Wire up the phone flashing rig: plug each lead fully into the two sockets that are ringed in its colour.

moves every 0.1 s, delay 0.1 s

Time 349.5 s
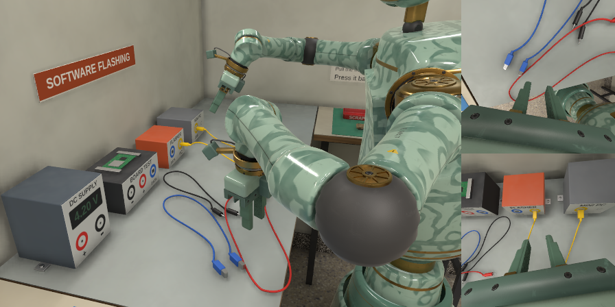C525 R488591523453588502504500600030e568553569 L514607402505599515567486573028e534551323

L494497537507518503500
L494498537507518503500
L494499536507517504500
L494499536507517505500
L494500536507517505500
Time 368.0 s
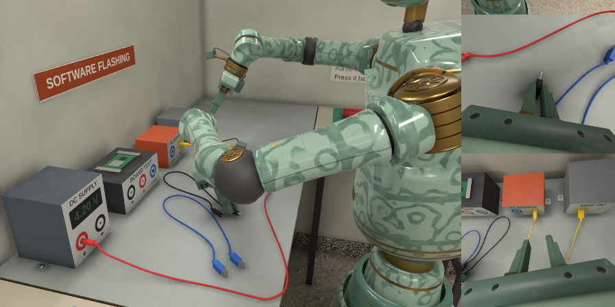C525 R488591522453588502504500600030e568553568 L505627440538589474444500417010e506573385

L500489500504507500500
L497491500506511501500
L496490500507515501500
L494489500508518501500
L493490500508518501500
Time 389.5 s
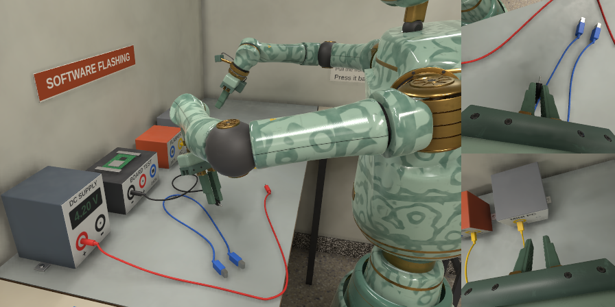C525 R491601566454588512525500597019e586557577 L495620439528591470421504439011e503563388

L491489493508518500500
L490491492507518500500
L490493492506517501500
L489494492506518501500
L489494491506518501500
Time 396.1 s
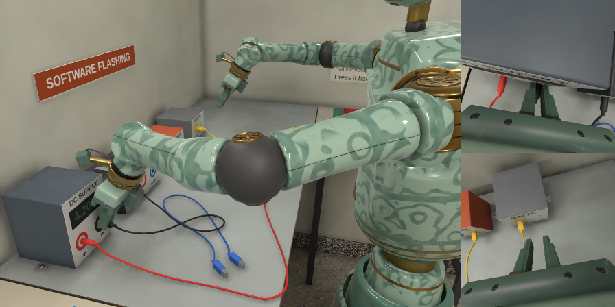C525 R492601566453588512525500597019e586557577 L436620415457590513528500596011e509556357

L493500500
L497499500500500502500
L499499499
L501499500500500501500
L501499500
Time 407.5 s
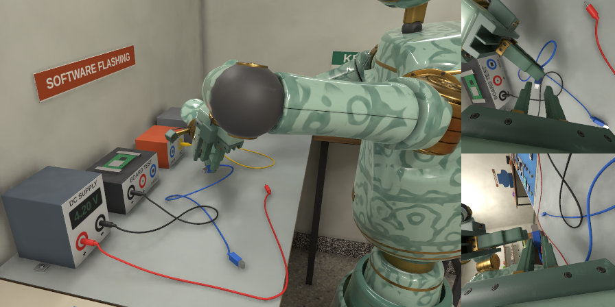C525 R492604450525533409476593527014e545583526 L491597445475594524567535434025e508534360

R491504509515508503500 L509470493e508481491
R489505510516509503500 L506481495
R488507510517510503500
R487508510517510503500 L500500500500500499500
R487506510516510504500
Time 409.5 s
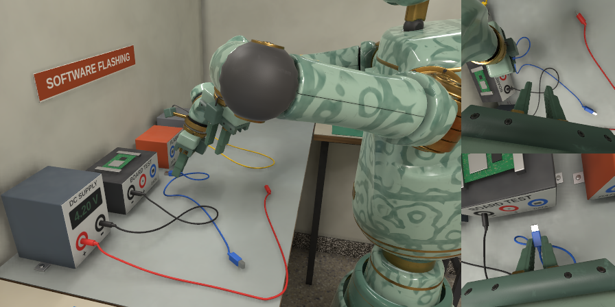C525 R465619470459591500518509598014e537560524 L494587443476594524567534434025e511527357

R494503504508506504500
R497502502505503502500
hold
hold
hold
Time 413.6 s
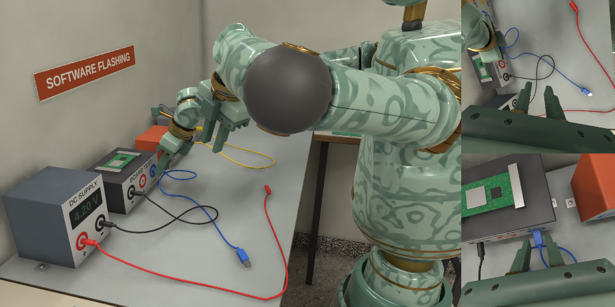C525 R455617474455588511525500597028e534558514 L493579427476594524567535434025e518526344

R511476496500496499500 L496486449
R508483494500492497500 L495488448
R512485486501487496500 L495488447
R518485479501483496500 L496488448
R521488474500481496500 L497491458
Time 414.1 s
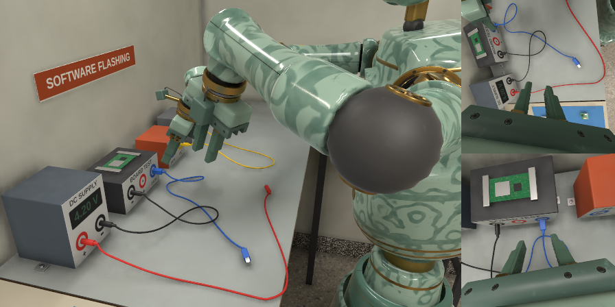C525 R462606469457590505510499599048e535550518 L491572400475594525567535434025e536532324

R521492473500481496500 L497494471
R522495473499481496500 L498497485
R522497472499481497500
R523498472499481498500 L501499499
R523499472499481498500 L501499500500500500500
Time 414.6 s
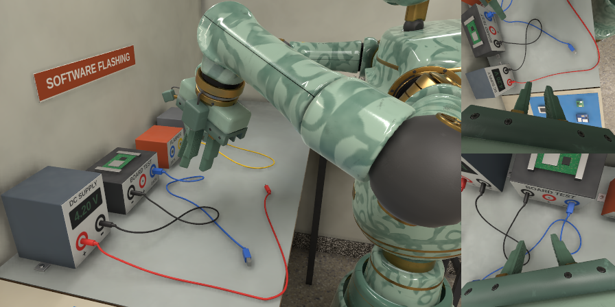C525 R473602454463593491475500597048e535548519 L490570389476594524567534434025e544537318

R523500472498480498500
R522501471498480499500
R522502472498481499500
R523503472498481500500
R522503472497481501500
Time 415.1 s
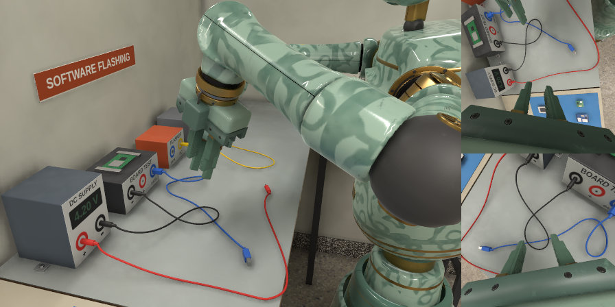C525 R485603439472593476442504581048e534549516 L490570389476594524567534434025e544537318

R522503472497481501500
R522505473497481501500
R522506472496481502500
R521506472496481503500
R521507472496481503500
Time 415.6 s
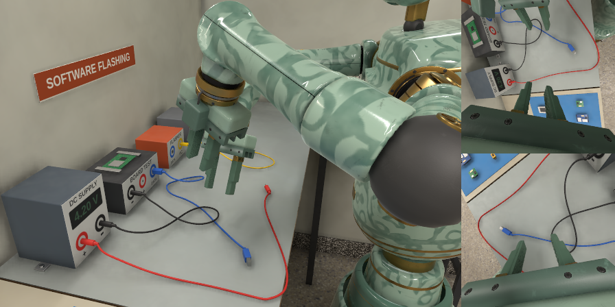C525 R496606424480590462417506556048e534553512 L490570389476594524567534434025e544537318

R521508472495482503500
R520510473495482504500
R519512474494482504500
R516515476494483504500
R511514481495486504500
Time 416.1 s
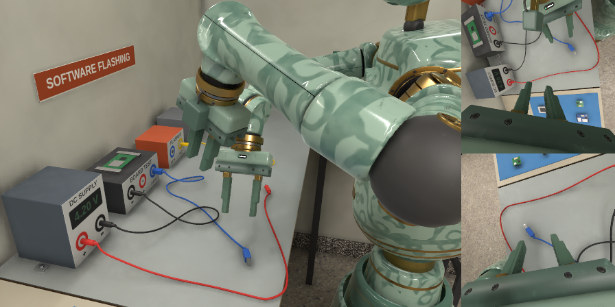C525 R507612409490585449403503524048e534560506 L490570389476594524567534434025e544537318

R506512488497490504500
R503507495498495502500
hold
hold
hold
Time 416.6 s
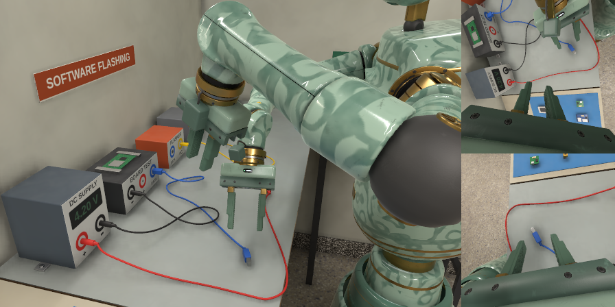C525 R509616404494583444401500512048e535566504 L490570389476594524567534434025e544537318

hold
hold
R500500501
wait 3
R502495501500500500483 L504505501500496498504
R504491503 L508512503500492496500
R507487508 L512520505500488494500
R511487512 L515526507500485492500
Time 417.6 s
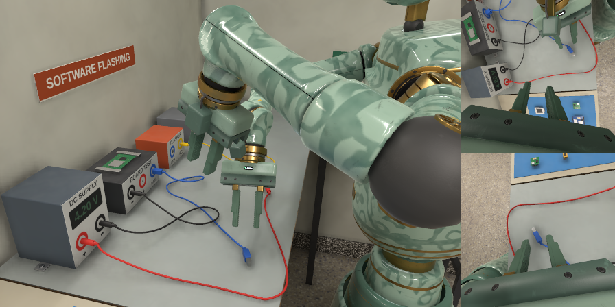C525 R510614405494583444401500512031e535565505 L491572389477595523571532438029e543537318

R514488514 L517529507499483491500
R515490515 L517529507499482492500
R516491516 L517529507498482493500
R516492516 L517530506498482493500
R516493516 L516530506498482493500e490501505
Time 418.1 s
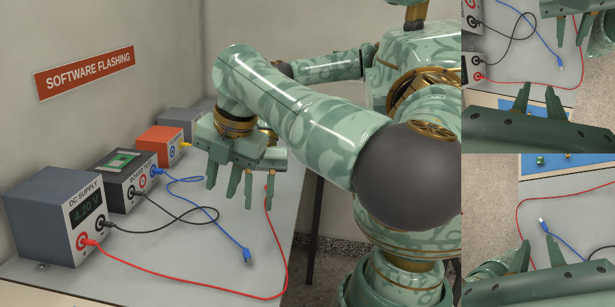C525 R517609413493583444401500512031e535562514 L500587393485598515591519463029e540539320

R516494515 L515530506498482493500e488500507
R516494516 L514529505497481493500e487501508
R516495516 L513530505497481494500
R517494516 L513530504497482494500
R517495516 L512530503497483495500
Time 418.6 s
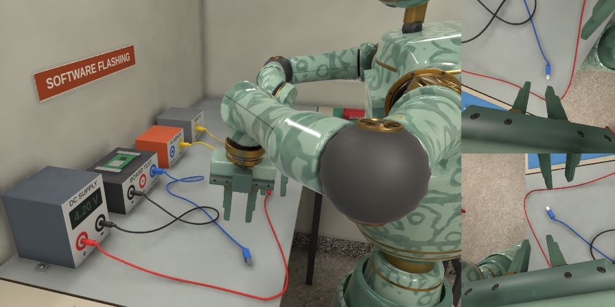C525 R525605421493583444401500512031e536560524 L507604396494600506600506496029e534540324

R513497513 L507525502497485496500
R509498509 L504518501498489497500
R505499504 L502509500499495499500
hold
L500500500500500500500
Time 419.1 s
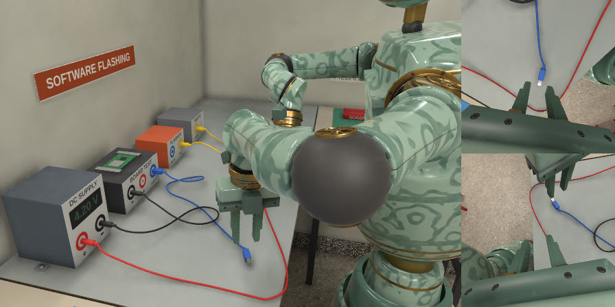C525 R531604427494583444401500512031e538559530 L511616397500600500598500518029e529543328

hold
L501500500
R501499500500500501500 L502505500500501500500
L503511499
L504517499499502500500
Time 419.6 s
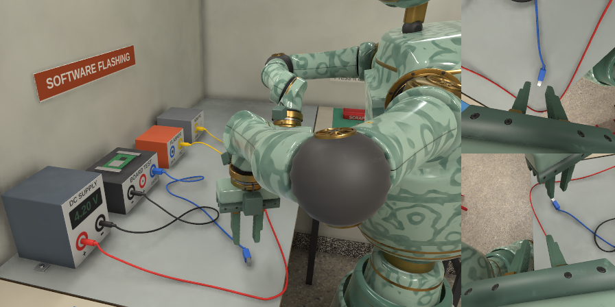C525 R532604427494583444401500512031e538559530 L511617397500600500598500518029e528544328

L504521499
R498497502499501498500 L502521500500501500500
R496493504497503496500 L501518500
R492492508495505493500 L500512500
R488492511494506491500 L500508500
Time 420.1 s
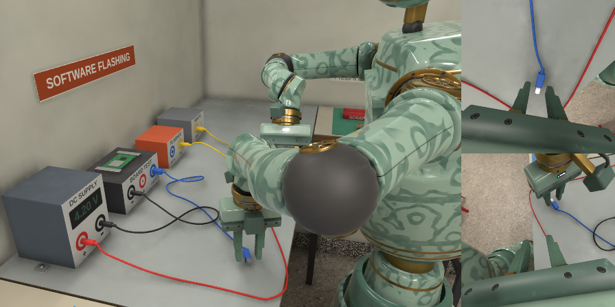C525 R531602428494582443401503514031e539560531 L512627396501600500599499516029e527548329

R486493513493507490500 L500504500
R486495514493507490500 L501502500500500500471
R486496514493507490500
R486497513493506490500 L500499500
R485498513494506489500 L500496500
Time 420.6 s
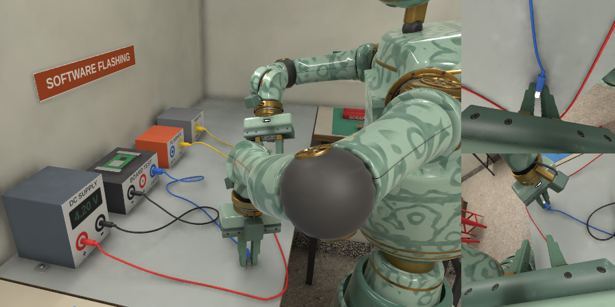C525 R524599434501575433406523524031e544565540 L513629396501600500599499516012e526549330

R485498513494506489500 L500491500
R486498513494506489500 L501484500
R486498514494506489500 L501479501500501501500e503488497
R485498514494505489500 L500479503501504501500
R485499513494505488500 L497481508502507502500
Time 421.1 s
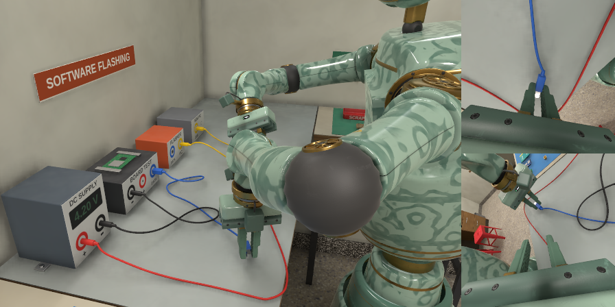C525 R516598441507566425416545531031e548571544 L512623396500600500599500515012e528546329

R485499513495505488500 L492481517503512503500
R485499513495504488500 L488480526503516505500
R486499513495504488500 L486482532503518506500
R486499513495504488500 L485485534503518506500
R485499513495504488500 L484487535504518506500
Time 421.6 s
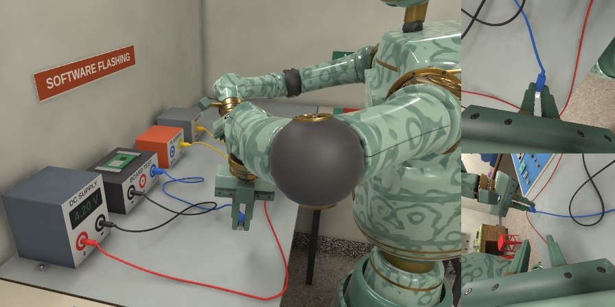C525 R507598449514555418431565532031e550574545 L508613407494600506599507492012e523541334

R485500512495504487500 L484489535503518507500
R485500512495503487500 L484490536503518507500
R484500512496503487500 L484491536503517507500
R484501512496503487500 L484492535502517508500
R484502511496503487500 L484493535502517509500
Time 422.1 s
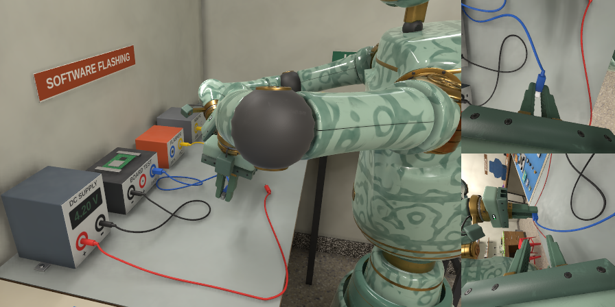C525 R499598456521543412451582529031e549576542 L499608426486598515590519461012e513538347

R484503509496502487500 L484493536502517509500
R484504506497501488500 L485493535501517508500
R490504499498501490500 L487494528501514507500
R497503494498501493500 L491496519501509505500e496494515
R500502495499501496500 L496498510500504503500e498495507
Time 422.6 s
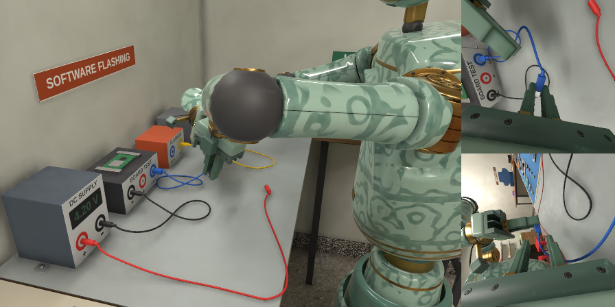C525 R490600459526532409472593525031e544575534 L491605444477595523570532437012e507536361

hold
L501500500500500500500
hold
hold
hold
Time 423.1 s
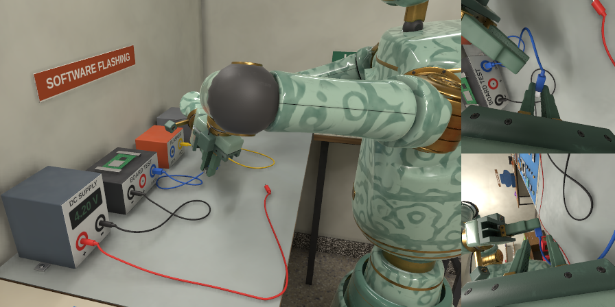C525 R490600458526530408476594524031e544575532 L490605447476594524567534434012e507535363

R503502495
R504504490499499501500
R505505485
R506506483499500501500
R506505484499500500500
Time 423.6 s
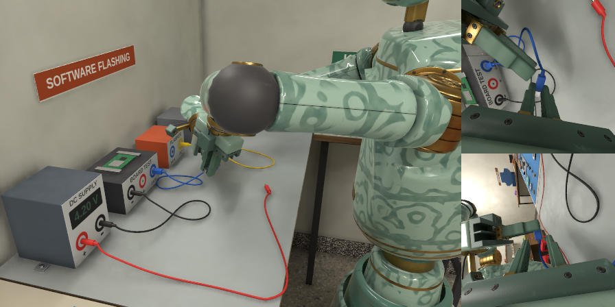C525 R492602453527530408475594523031e544577530 L490605447476594524567534434012e507535363

R505504488
R502502492
R501501496
hold
hold
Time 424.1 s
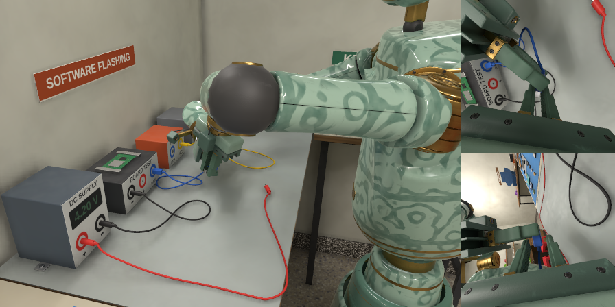C525 R493604449527529408475594522031e544579528 L490605447476594524567534434012e507535363

R501499500500500500469
hold
hold
hold
L500500500500500500513
hold
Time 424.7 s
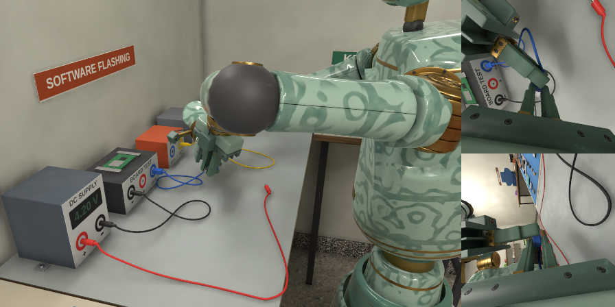C525 R494604449527529408475594522014e544579528 L490605447476594524567534434012e507535363

hold
hold
L501498499
L503492498
R500500501 L505484496
R499500505504502501500 L507476494
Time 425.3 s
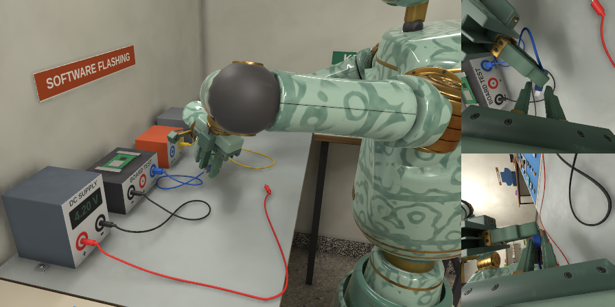C525 R493604449527529408475594522014e544579528 L490603446476594524567534434025e507534363

R498501509508504502500 L508470493
R496502516512506502500 L509468493
R494504522515508502500 L509470493
R493505524516510503500 L506481495500500500500
R492505524516510504500
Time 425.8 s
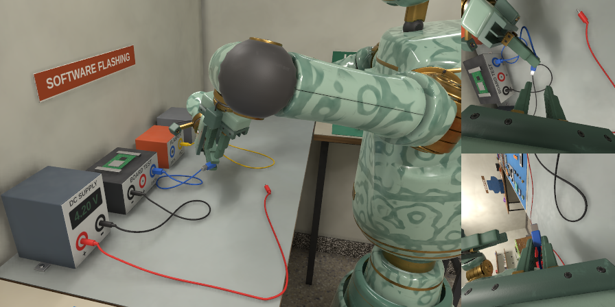C525 R492605455518544412475588540014e546576536 L494589443476594524567534434025e511526358

R492505524517510503500 L501499500
R492505524517510503500
R492506525516510504500
R492506525516510504500
R492506525516511504500
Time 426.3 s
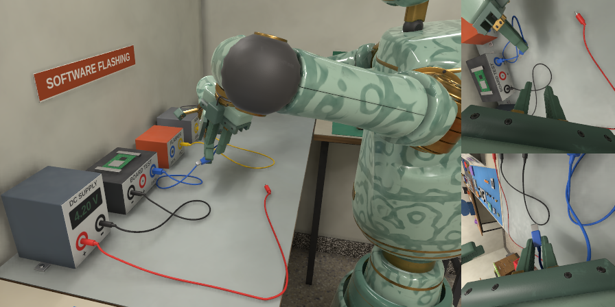C525 R487609468499569428480571568014e549568546 L494587442476594524567534434025e511525357

R492505525516511504500
R491505525516511504500
R491506525515511504500
R491506525515511505500
R490506525515511505500
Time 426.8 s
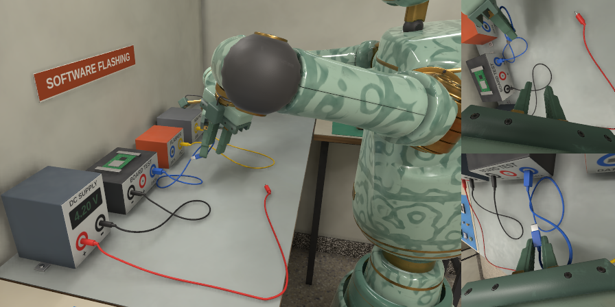C525 R482612482481586453492547588014e551559551 L494587442476594524567534434025e511525357

R490506524515512505500
R489506524515512505500
R488506523515512506500
R487507522514511507500
R487508521514511507500
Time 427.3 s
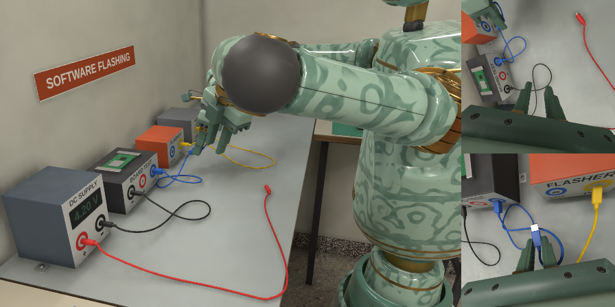C525 R476615496465592484509521597014e550554551 L494587442476594524567534434025e511525357

R486507519514511506500
R487506513512510505500
R490505508508507504500
R495503504504503503500
hold
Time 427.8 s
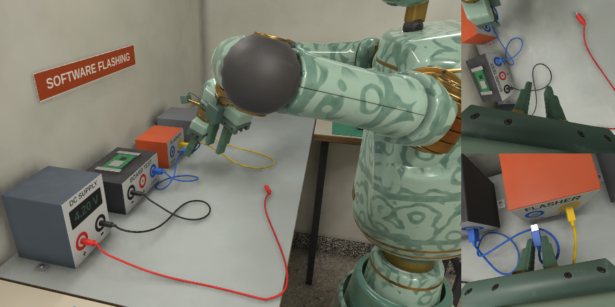C525 R469619504456589511525501597014e546552546 L494587442476594524567534434025e511525357

hold
hold
R499501501
R496503503
R495503503
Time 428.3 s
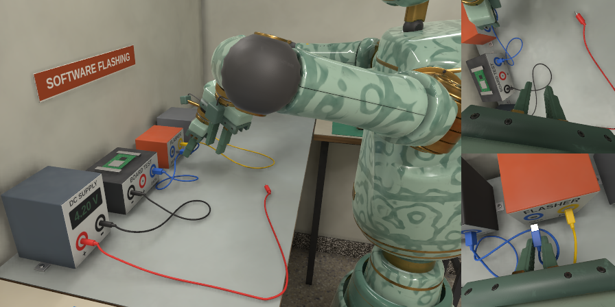C525 R468620505454588512525500597014e545553545 L494587442476594524567534434025e511525357

R495502502500500499500
R495500501
R496499501
R496499501
R496499501
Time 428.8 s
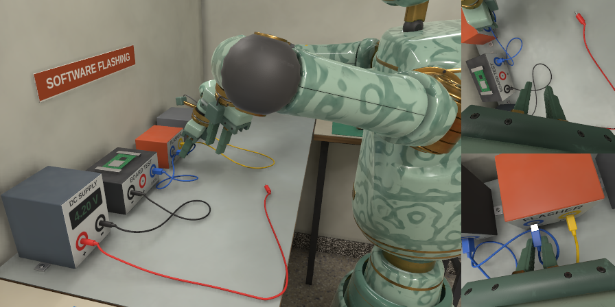C525 R466621506455589512525500597014e544553544 L494587442476594524567534434025e511525357

R495499501500500501500
R495499502
R496500501
hold
hold
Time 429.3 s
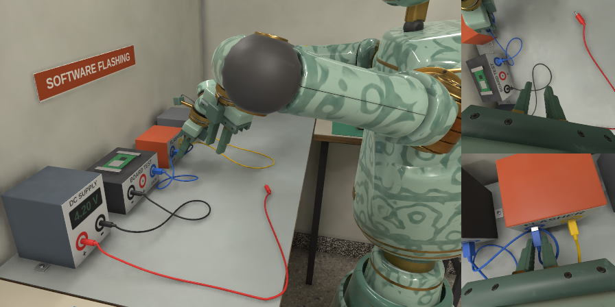C525 R464621506455588512525500597014e544554543 L495587442476594524567534434025e511525357

hold
R496500502500500501500
R493501502
R491501503501500502500
R489501504
R488501504
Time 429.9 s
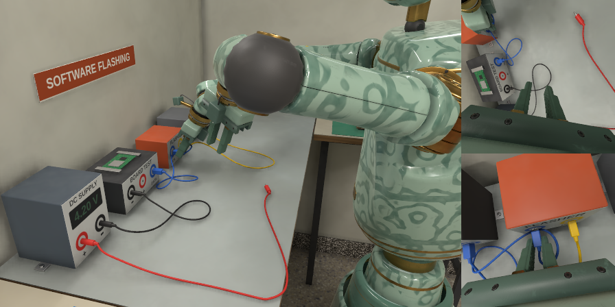C525 R463621507454588512526500597014e544554542 L495587442475594524567534434025e511525357

R487501504
hold
R489501504
R492501503
R496500502500499501500
